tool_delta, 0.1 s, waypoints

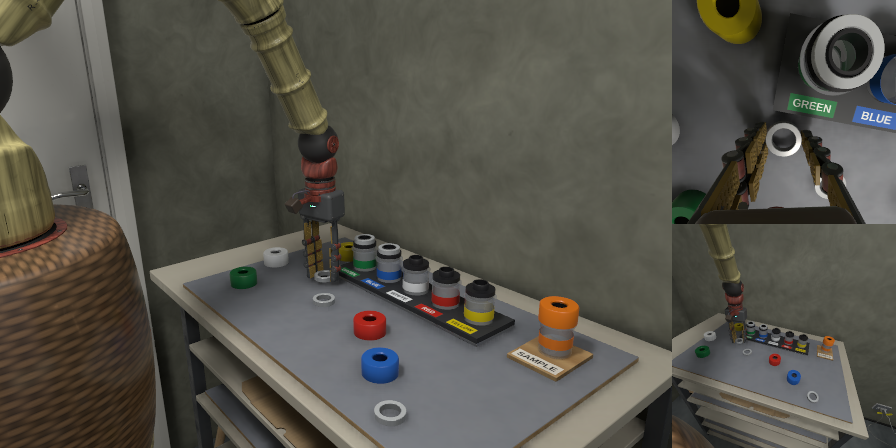R -40 469 1111, 1 100 0, 77 0 -64, 43. Base. Camera 1360, -1 31 95, 100 3 0

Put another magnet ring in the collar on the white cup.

R500503480501500499493 B500501500
